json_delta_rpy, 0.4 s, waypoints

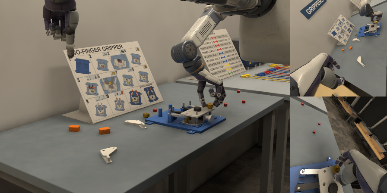R 367 -122 870, -1 0 -100, -59 -80 0, 30, tips 14 24 125, 24 69 125, 7 70 125, -10 40 66, -22 39 60. L 338 502 1129, 0 -1 -100, -82 58 0, 17, tips 15 -25 124, 15 -70 126, 7 -44 74, -10 -40 66, -22 -39 59. Base. Camera -401 1024 1233, 67 -70 -24, -72 -69 -2

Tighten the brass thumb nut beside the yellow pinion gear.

{"right": {"position": {"x": 0.6, "y": -0.2, "z": -2.7}, "rotation": {"roll": -0.4, "pitch": -0.2, "yaw": 25.8}, "thumb": {"thumb_x": 0.2, "thumb_y": 0.3, "thumb_z": -0.1}, "middle": {"middle_x": 0.0, "middle_y": 0.1, "middle_z": 0.0}, "ring": {"ring_x": -0.1, "ring_y": -0.1, "ring_z": 0.0}, "little": {"little_x": 0.2, "little_y": 0.0, "little_z": 0.1}}, "left": {"position": {"x": 0.1, "y": -0.2, "z": 0.5}, "rotation": {"roll": 0.0, "pitch": -0.1, "yaw": 0.0}, "thumb": {"thumb_x": -0.1, "thumb_y": 0.0, "thumb_z": 0.0}, "index": {"index_x": -0.1, "index_y": 0.2, "index_z": 0.0}, "middle": {"middle_x": -0.1, "middle_y": 0.3, "middle_z": -0.2}, "ring": {"ring_x": 0.0, "ring_y": 0.0, "ring_z": 0.1}, "little": {"little_x": 0.7, "little_y": -0.1, "little_z": -0.7}}}
